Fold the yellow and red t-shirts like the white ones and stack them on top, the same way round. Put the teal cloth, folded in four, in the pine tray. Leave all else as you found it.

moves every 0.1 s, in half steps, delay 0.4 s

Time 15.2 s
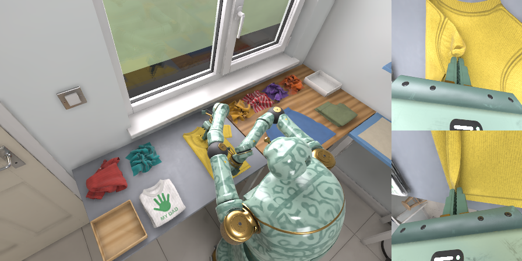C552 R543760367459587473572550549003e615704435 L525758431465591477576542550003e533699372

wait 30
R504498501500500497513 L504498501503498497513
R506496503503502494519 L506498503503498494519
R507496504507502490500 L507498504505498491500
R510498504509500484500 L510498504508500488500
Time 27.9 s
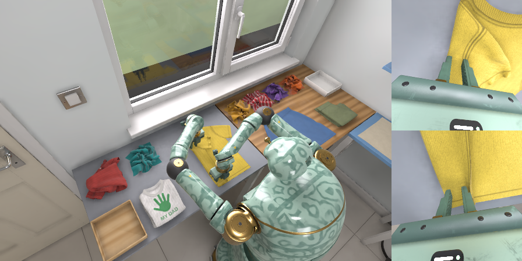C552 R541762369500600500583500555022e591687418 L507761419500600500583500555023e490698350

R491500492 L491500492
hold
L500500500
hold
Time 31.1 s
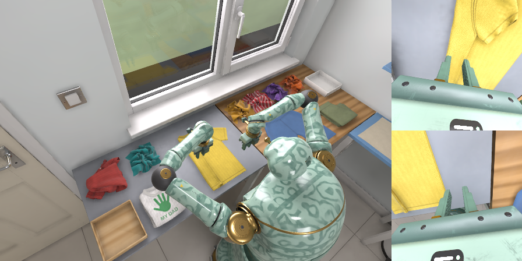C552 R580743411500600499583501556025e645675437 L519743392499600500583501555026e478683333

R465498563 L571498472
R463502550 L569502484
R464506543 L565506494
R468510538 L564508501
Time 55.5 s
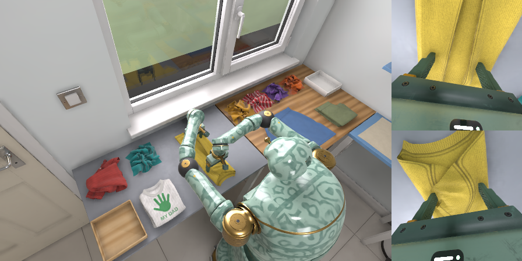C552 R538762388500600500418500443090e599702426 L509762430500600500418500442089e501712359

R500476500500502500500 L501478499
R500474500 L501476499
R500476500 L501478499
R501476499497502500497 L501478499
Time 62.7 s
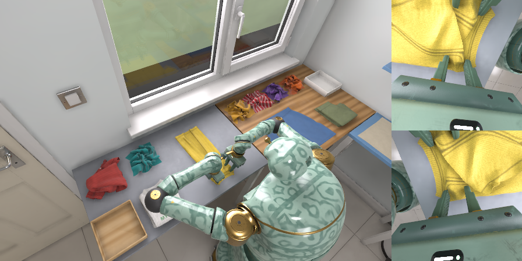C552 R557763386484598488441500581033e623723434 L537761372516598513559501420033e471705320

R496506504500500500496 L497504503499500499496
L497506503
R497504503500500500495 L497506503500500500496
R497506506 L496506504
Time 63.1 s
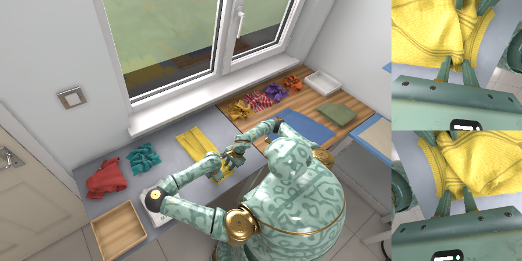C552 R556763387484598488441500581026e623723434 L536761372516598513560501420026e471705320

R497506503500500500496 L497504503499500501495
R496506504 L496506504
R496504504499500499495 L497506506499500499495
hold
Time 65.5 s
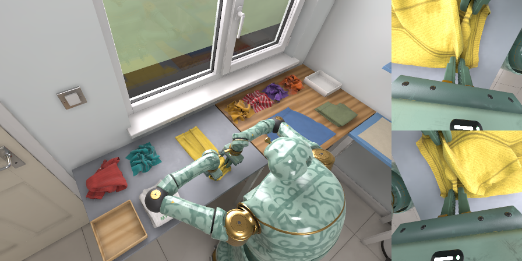C552 R554763389484598488441500581008e622723434 L535761375516598513560501420008e471705320

R501464499 L500464500
R500476500500500500495 L500474500
R500490500
hold
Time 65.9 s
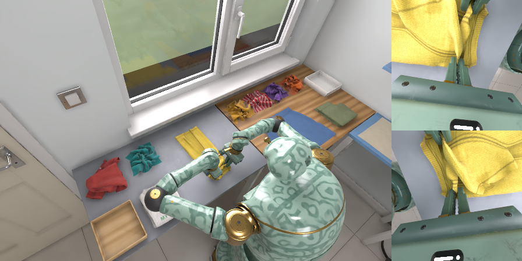C552 R554760390484598487440500580007e623722434 L534759375517598512560500420004e471704320

hold
hold
hold
R499488504 L499488501
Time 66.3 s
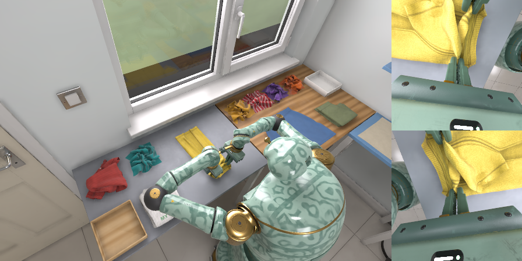C552 R554756390484598487440500580005e622719435 L534755375517598512560500420004e471701320

R496476507501500501500 L495474506
R493466510 L492466512
R491462513 L491464513
R487460518 L485460519
R483458525 L483458525
R477456531 L477458531
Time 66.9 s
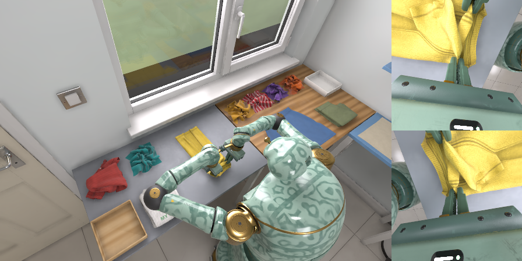C552 R553753391483598488440500580005e622717435 L533751376517598512560500420004e471699320

R474456538 L474458538
R469460543 L468460544
R464464548 L463462550
R460470553500500500500 L459470554
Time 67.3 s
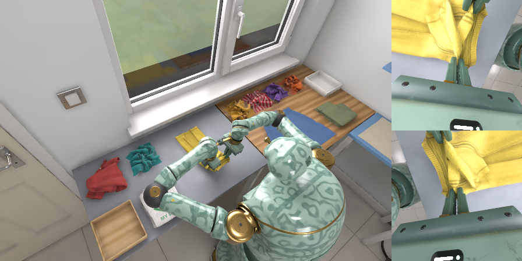C552 R550744395483598488440500580005e620711436 L530743380517598512560500420004e471694321

R456474560 L456476560
R455482564 L454484563
R454490566 L452492565
R454502563 L452502565
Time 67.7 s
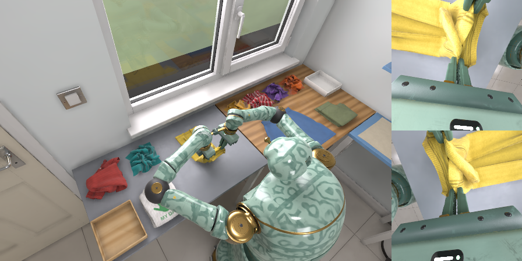C552 R543736405483598488440500580005e617704436 L523735390517598512559499420004e473690323

R454510563 L454510563
R456518560 L456518560
R457524556500500503500 L457524556503500503500
R463532550 L461532551
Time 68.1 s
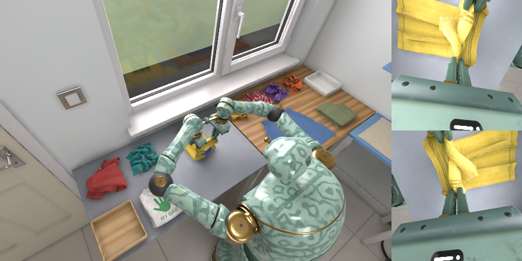C552 R533733418483598487440500580005e612699434 L513732403518598511559499419004e475690329

R467538545 L467538545
R472542537 L474542538
R476544529 L477542531
R481544524 L481542524
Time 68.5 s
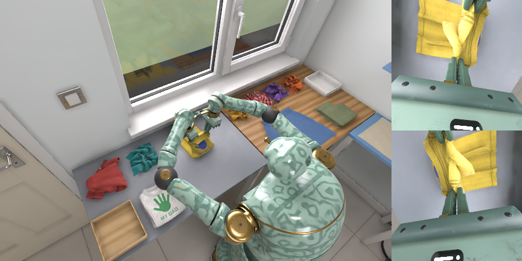C552 R524737430483598487440500580005e605697430 L503736415517598512559499419004e479693337

R487542518 L487540518
R492540512 L492538512
R496534507500500500500 L496536507
R497530506 L497530503
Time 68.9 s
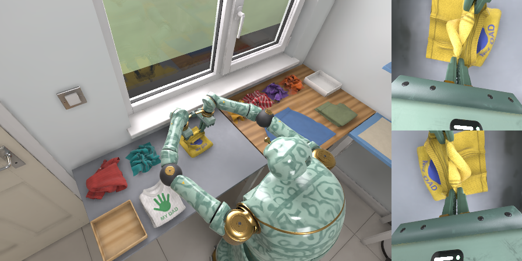C552 R518746438483598487440500580005e597700425 L498745423517598512559499419004e483698343

R499524501 L499524501
R499514499 L499514499
L501504499
R501500499
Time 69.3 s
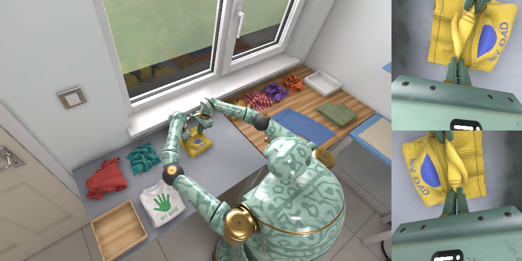C552 R516754440483598487440500580005e594703422 L496753425517598512559500419004e485703346

hold
hold
R503498497500500497510 L503498497500500500510
R507498495501502499515 L504496496501498501516
R506498497510504504500 L503496494509496508500
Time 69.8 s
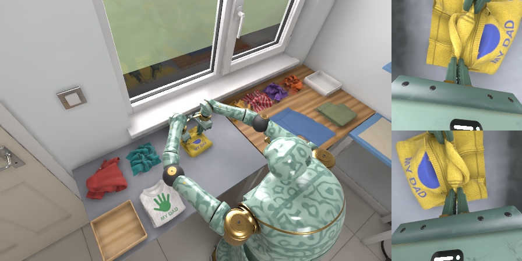C552 R516756441482598488440499580005e593705421 L496756425517598512559500420004e486705346

R504498498519504512500 L500496497518494513500
R500498503525506517500 L499498501523494516500
R493498510526508519500 L495500509526494519500
R488500519526508519500 L490502517526494519500
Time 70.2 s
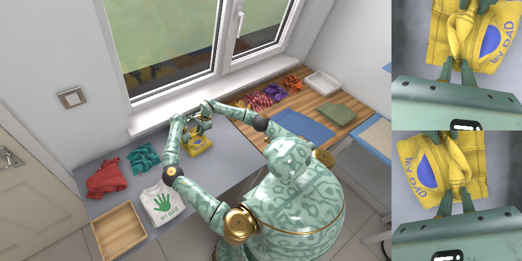C552 R517756440483598489441499581020e593705421 L496755425516598514560501420020e485705345

R484500523526506519503 L484502523526494519503
R480502528524506519500 L481500526525494517500
R479502529521506516500 L480500528522496515500
R477502531515504511500 L477502531515496511497
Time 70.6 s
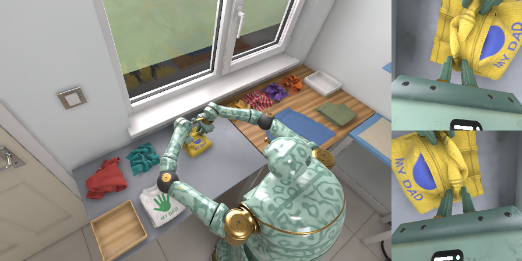C552 R516756441471596507446478581020e602709428 L495755426502595530562522425020e480706339

R479502529510502507500 L477502531510498507500
R480502531506502505500 L479502529507498504500e509500514
R479502529504500504500 L479500529504500504500
R480502528503500503500 L479498529503500503500
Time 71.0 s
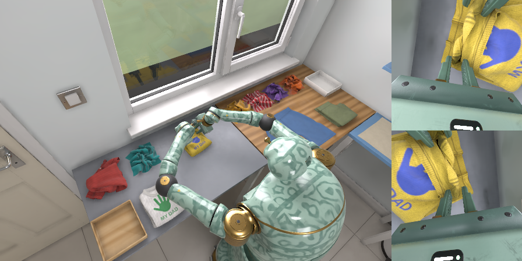C552 R511757447460589523453459578023e605712429 L491756432490589545561541432022e479709336

R481498526 L481496526
R487482518499500499500 L488484519499500499503
R495466506494498495507 L496468507494502495510
R508452488485496489500 L508452488485504489500
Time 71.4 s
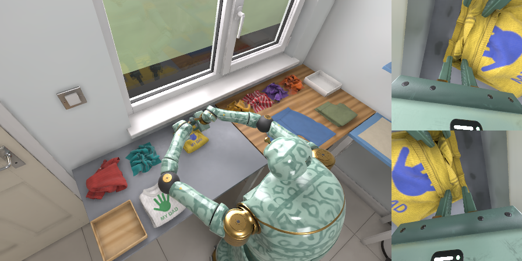C552 R507757454458587526455455577023e602713427 L486756438487587548560545434020e481709339

R520448469477494484521 L518446471478504485515
R528452458472492480500 L528452460474506481500
R532464453471492479514 L533464455471508479515
R531478457471492479500 L529478459468508479500
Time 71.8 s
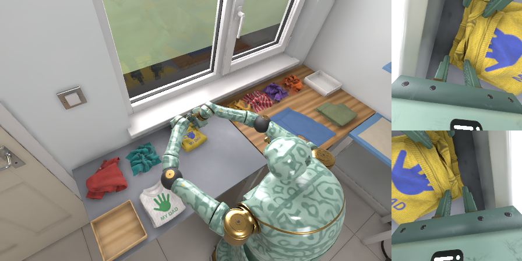C552 R505753457460589523453458578030e597709424 L484752441490589545561542433030e484708343

R525490463472492480500 L525488466469506480500
R516498474475494483500 L519496476477506484500
R512500481482496487500 L509498484484504488500
R508496488491498492500e459484450 L505498491490502493500
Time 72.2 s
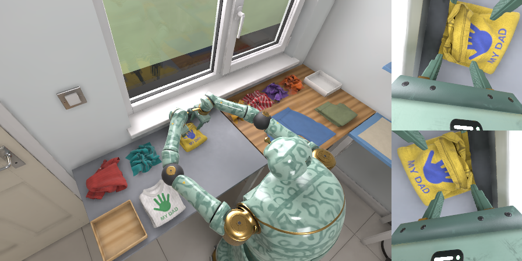C552 R510745449472596504445481581059e593700422 L490744433505596528562519424060e485701345

Re482494473
R501498499500500500500
L499498499500500500500
hold
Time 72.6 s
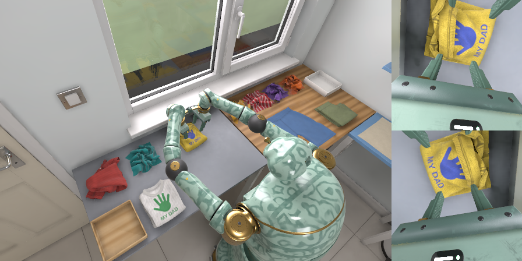C552 R514744444483598488441499581059e584696412 L492743429516598513560501420060e489699350

L501498499
Re498498496
hold
hold
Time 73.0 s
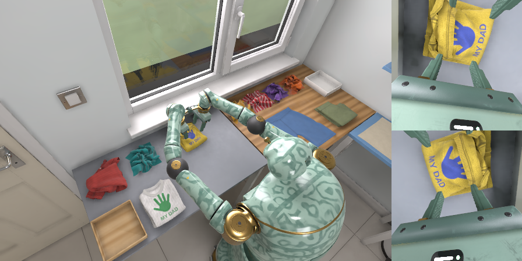C552 R514744444484598488441500580059e582695409 L493743429517598512560500420060e490699350

R501498499
R500498500501500501494e511504518 L503500497503500500494
R500496497503500503500e533510541 L505500494
R503498494503502506485 L508502491506498500484
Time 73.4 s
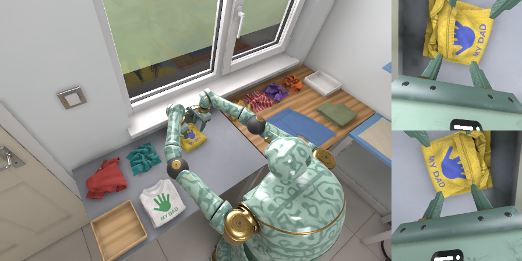C552 R514744444484598488441500581059e582695409 L493743429517598512560500420060e490698350

R507502490503502508500 L511504491509498502500
R506504487505502510486 L512508489511498502486
R505508486506502511500 L514510488513498501500
R502512489505502513484 L512514489513498501485
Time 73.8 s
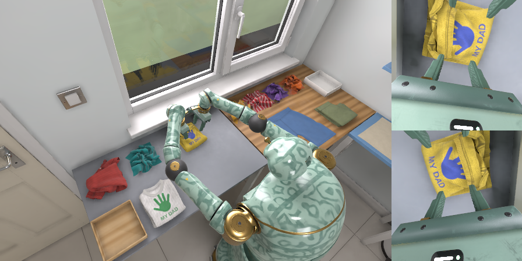C552 R514744444483598489441498581043e585696413 L494743428516598514560501420043e489699349

R501514493505502513500 L510516492513498501500
R500516494505502513494 L510520495513498501494
R498518496505502510500 L506522497511498499500e486514479
R499524499503502508500 L503524500507498501500
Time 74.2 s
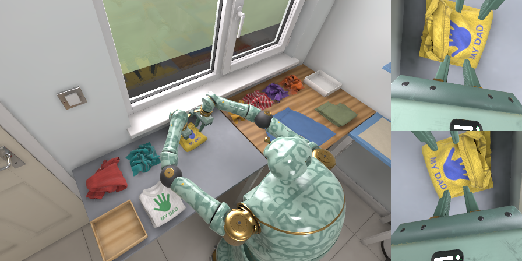C552 R514746441475597493442491581016e596700424 L496745426514596522561509422016e483701343

R497528500 L501526501
R497532503 L502528504
R494530503 L499528504
R494530503 L500526503
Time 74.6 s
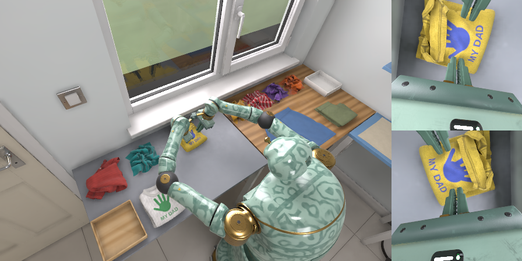C552 R514750440468595496445484582004e602706428 L497750426513594530563516424005e480705338

R496524504 L499520504500500500497
R497516503 L499512501
L500504500500500500507
hold
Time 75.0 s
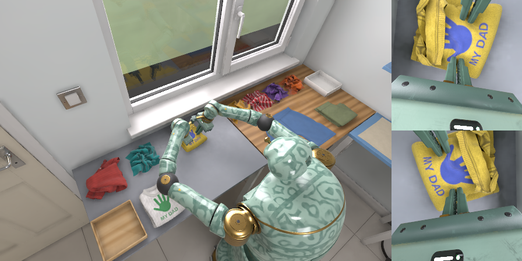C552 R513756441466594497445483582004e602710427 L497756427513594531563516424005e480708338

R501498499 L500500500
L500500500
hold
hold
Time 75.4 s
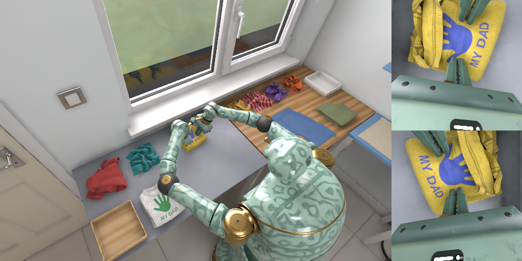C552 R513759442466594497445483582004e601712426 L497758427513594531563516424004e481710338

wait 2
R501502499 L500502500503500500500
R503506497500502500508 L501504499503500500508
R504504496 L504504496
R505500494500500500515 L504502493500500500509
R507498493 L505500491
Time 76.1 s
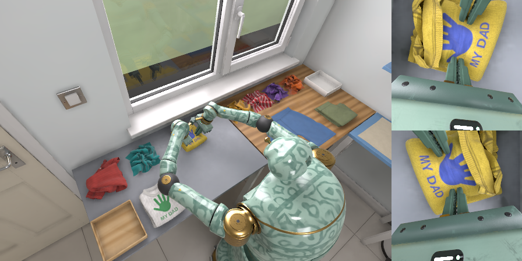C552 R513759441466594497445483582004e601712426 L497758427513594531563516424004e481710338

R508498491501500499510 L507500490500500500510
R508498491 L508498488
R508496491500500500510 L508500488499500501511
R509498490 L508500488
